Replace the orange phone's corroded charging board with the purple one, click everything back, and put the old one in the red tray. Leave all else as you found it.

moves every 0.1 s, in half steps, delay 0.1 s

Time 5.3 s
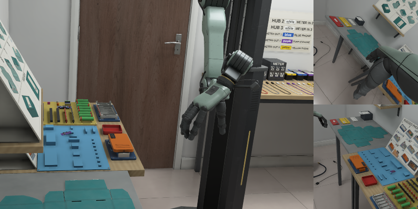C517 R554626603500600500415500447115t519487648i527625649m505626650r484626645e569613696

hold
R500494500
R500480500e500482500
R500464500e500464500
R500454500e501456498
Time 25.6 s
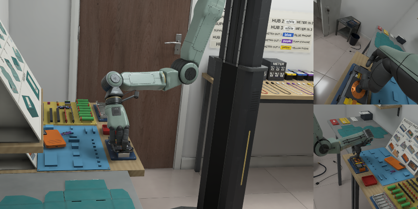C517 R483665654511599501517499401015t522533629i523580631m508553590r487548580e541603726

R502492501501530503500
R502496501501534503500
R502496501499534502500
R502496501498534503500
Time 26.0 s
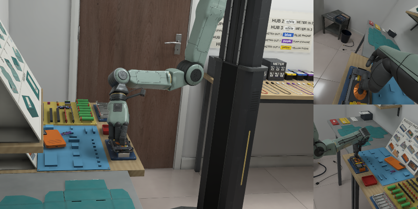C517 R483663654510599499493500400015t522533629i523580631m508553590r487548580e549605730

R502496501500536504500
R502496501501536503500
R500496500501536503500
R500498500501536503500
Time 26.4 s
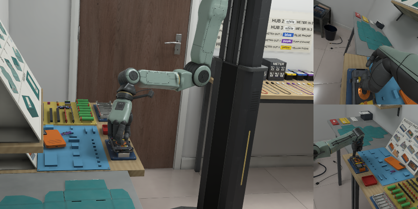C517 R483662655508600497467500406015t522533629i523580631m508553590r487548580e557606734

R503498499501536503500
R503496499501534505500
R503496499502534504500
R502496501501536503500
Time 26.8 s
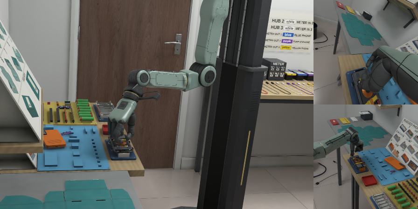C517 R483662654504600496442499418015t522533629i523580631m508553590r487548580e562606737

R502498501501536503500
R501498498502534504500
R501496498503534502500
R503496499502536501500
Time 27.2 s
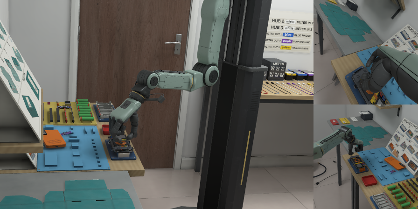C517 R483661654501600497422499437015t522533629i523580631m508553590r487548580e564606739

R503496499502536501500
R500496500503534502500
R500496500503534502500
R501498498502532501500
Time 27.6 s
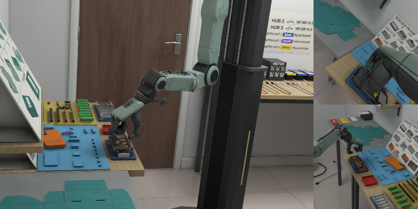C517 R483660655500600498408499460015t522533629i523580631m508553590r487548580e564606738

R501498498502524501500
R500498500502514501500
R500498500500506500500
R500500500500502500500
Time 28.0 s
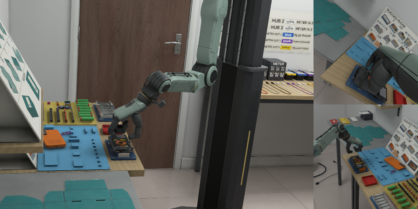C517 R483660654499600499403498475015t522533629i523580631m508553590r487548580e563606737

R500500500
hold
hold
Rt500497504i499505506
Rt500485515i497518516
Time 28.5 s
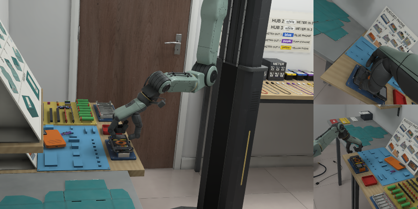C517 R483660654499600499403498475016t522532630i523581633m508553590r487548580e563606737

Rt500473519i496534517
Rt499462513i498533510
Rt499472504i500524501
Rt498485499
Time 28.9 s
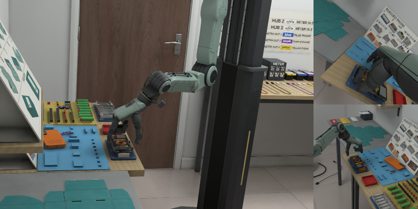C517 R483660654499600499403498475075t522493649i519621650m508553590r487548580e563606737

Rt498494498
hold
hold
hold
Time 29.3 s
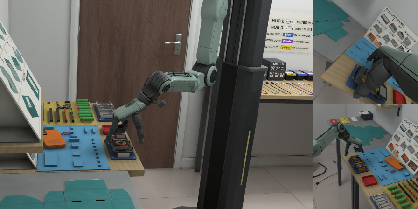C517 R483660654499600499403498475082t520487647i520624649m508553590r487548580e563606737

R500504500t500507502i500497501
R500506500t500511501i500494501
R500506500501500498500t500513501i500491501
R500508500t500512500i500491500
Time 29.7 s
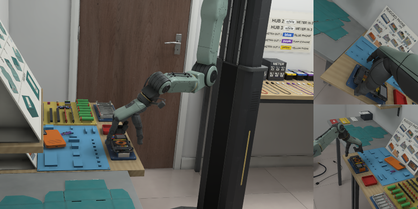C517 R483661654499600499403499475068t520498649i520617650m508553590r487548580e562606736

R500510500t500510500i500491500
R500512500t500505500i500490500
R500508500t500504500i500495500
Rt500501500i500501500
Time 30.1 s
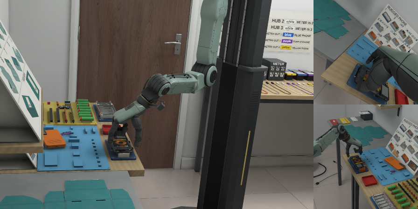C517 R483663654499600500403499475053t520507649i520605650m508553590r487548580e562606736

Rt500508500i500495500m500500499r500500499
Rt500501500i500499500m500499500r500501500
Rt500505500i500495500r500500499
Rt500497500i500501500r500500501
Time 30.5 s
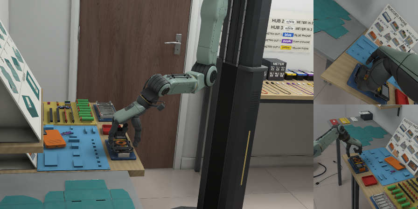C517 R483663654499600500403499475048t520511649i520603650m508552590r487548580e562606736

hold
Ri500501500m500501500
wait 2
R500508500
R499516502
R499520502
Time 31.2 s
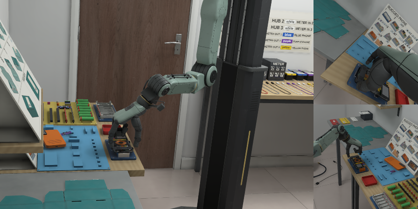C517 R483664654499600500403499475050t520509649i520604650m508553590r487548580e562606736

R500518500
R500510500
hold
hold
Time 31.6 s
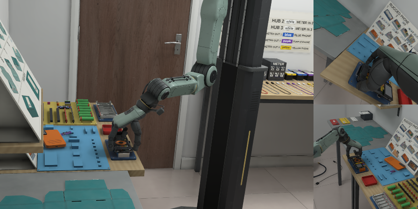C517 R483667655499600500403499475050t520509649i520604650m508553590r487548580e562606736

Rt500504500i500497500
Rt500506500i500494500
Ri500491500
Rt499500500i500501500
Rt500505500i500496500m500500499r500500499
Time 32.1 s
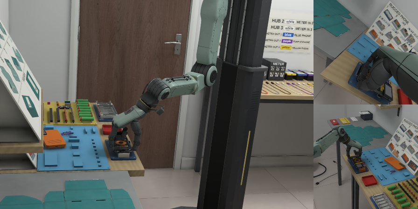C517 R483667655499600500403499475045t520512649i519599650m508553590r487548580e562606736

Rt500507500i500495500m500500497r500500497
R500496500i500494500m500499496r500500496
R500488500t501508500i501492500m500500496r500500496
R500482500502500501500t500509499i501491499m500500496r500500497
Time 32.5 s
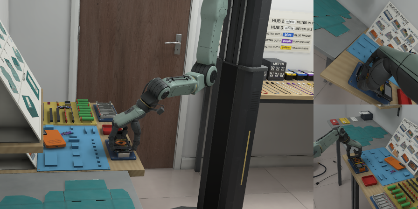C517 R483666655499600500403499475043t519514649i519598650m508552586r487549576e562606736

R500480500t500510499i501490499m500500496r500501497
R500484500t500511499i501489499m500500496r500501497
R500492500t501512499i501488499r500501497
Rt501513499m500501497r500501497
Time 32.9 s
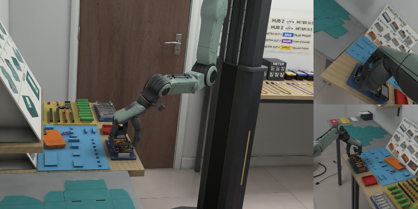C517 R483662655499600500403499475042t519514649i520598650m508553581r487550572e562606736

Rt501514499i501486499
Rt501516499m500501498r500501498
R490500501500496500500i502485499m500500498r500501498
R474498506500488500500
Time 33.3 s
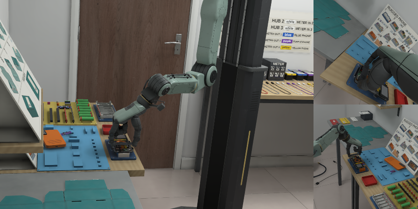C517 R483662655499600500403499474042t519515649i520598650m508554578r486551569e562606736

R455498511500478500500
R436498516500468500500
R423498518500464500500t501516498m500501499r500501499
R418498518500464500500
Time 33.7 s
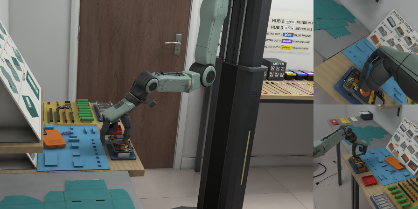C517 R470662658500600501411500454042t519515649i520598650m508554577r486552568e558606733

R420500519499464502500
R419500521499464502500
R419498521499462502500
R420498519499462502500
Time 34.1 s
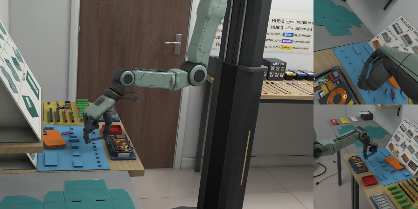C517 R452662662499600500428499431042t519515649i520598650m508555576r486552568e545604728

R423506518500464500500
R425518519500466500500
R443528516499474502500
R470536508501486503500
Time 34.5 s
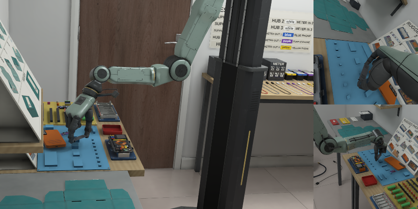C517 R436666665500600499447499415042t519515649i520598650m508555576r486552568e527598725

R492534502502494501500
R500526500
R500516500t501508500i500492500
Rt500501500i500499500
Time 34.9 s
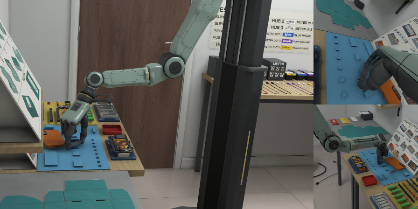C517 R435672665499600500450499413043t519515649i520599650m508555576r486552568e524597724

Rt500499500i500501500
hold
Rt500499500
Rt500499500i500501500
Rt500495500i500505500m500500501r500500501
Rt500494500m500499506r500498505
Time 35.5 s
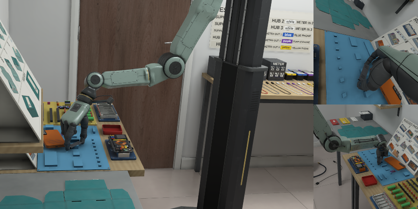C517 R435672665499600500450499414046t519513649i520601650m508555576r486552568e525597724

Rt500496500i500502500m500500507r500499506
Rt500499500m500500507r500499506
Rm500499506r500499506
Rm500499505r500498505
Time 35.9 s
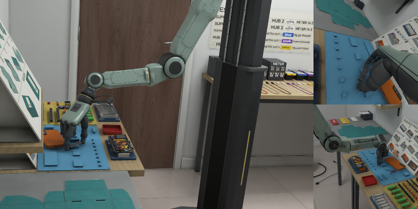C517 R435672665499600500450499414052t519508649i520604650m508554584r486551575e525597724

Rm500499504r500498504
hold
hold
R503480499
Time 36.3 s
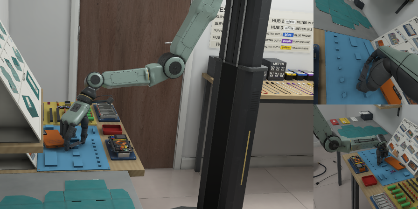C517 R435672665499600500450499414051t519508649i520604650m508553589r487548579e525597724

R512462500500498500500
R537460500500494500500
R565468498501492498500
R580472497501490498500
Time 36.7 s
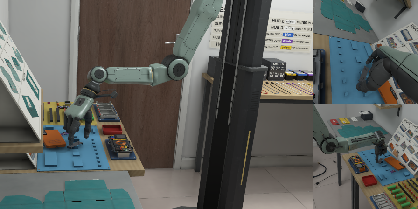C517 R442664665499600500453499412051t519508649i520604650m508553589r487548579e532600726

R583476496501488498500
R565482498501490498500
R545488498499494497500
R523496499
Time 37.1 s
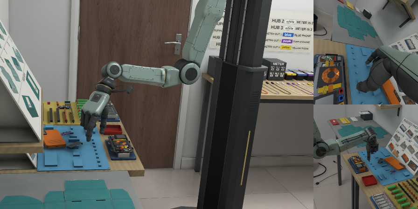C517 R457659665499600500459499409051t519508649i520604650m508553589r487548579e543604730

R507500499
hold
hold
hold
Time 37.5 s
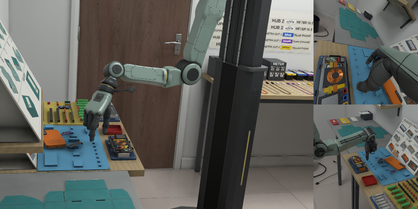C517 R457659665500600500459500409051t519508649i520604650m508553589r487548579e544604730

Rt500498500i499503500
Rt500492501i499510501
Rt500484500i500516499
Rt500483499i500516498
Rt501488498i501510498
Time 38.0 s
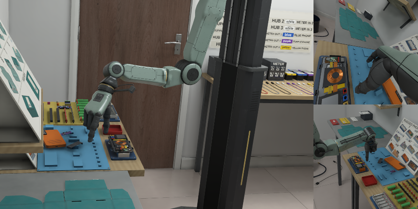C517 R457659665500600500459500409075t519493649i519620649m508553589r487548579e544604730

hold
Rt500498499
hold
R502500501500498500500t500506501i500498500
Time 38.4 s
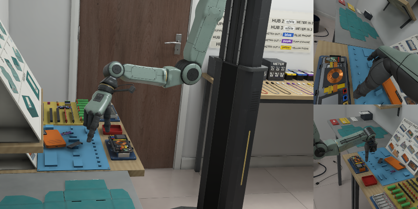C517 R457659665500600500459500409083t520487647i520625648m508553589r487548579e544604730

R506500501501492498500t500509501i500495501
R512502502499486497500t500511501i500493501
R517502503499482497500t499511500i499491501
R520504502499480495500t499511500i499490501
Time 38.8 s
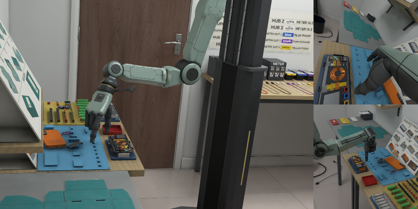C517 R461660665502600500470500405063t519502649i519615650m508553589r487548579e543604730

R518504501499480495500t500511500i500490500
R518502501500478496500t500509497i500490500
R520502502500478496500t501510490i500490496
R520502502500480496500t502511483i500490490
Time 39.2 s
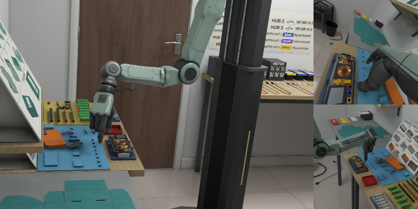C517 R464660666505600500484500401045t520514645i519602649m508553589r487548579e541603729

R520504502499480495500i501490486
R520504502499478493500t501504491i501496492
R520502502501478494500i501496492
R518502501500480496500i501497494
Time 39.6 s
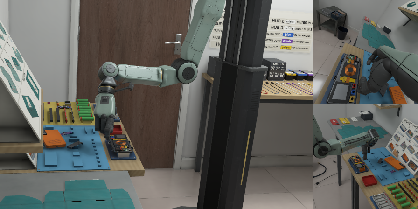C517 R469661666509600501500501400032t522522630i521593636m508553589r487548579e538602729

R520506502500480496500
R520508502500480496500
R520510502501478494500
R518514501503480495500
